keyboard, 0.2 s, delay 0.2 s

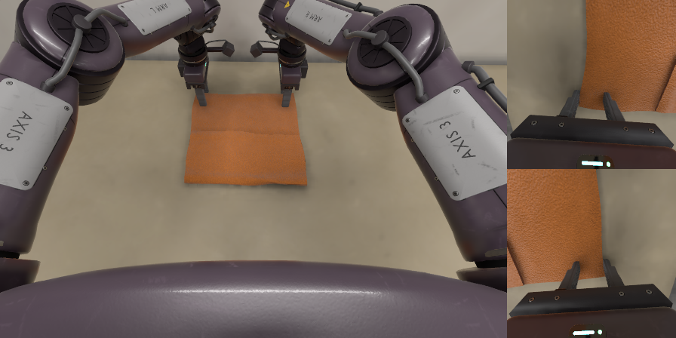R 93 515 539, 0 100 0, 0 0 100, 44. L -147 514 543, 0 100 1, -1 1 -100, 44. Base. Head 0 60. Camera 730, 0 87 49, 100 0 0

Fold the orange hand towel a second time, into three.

R> x11 L> a1 x11
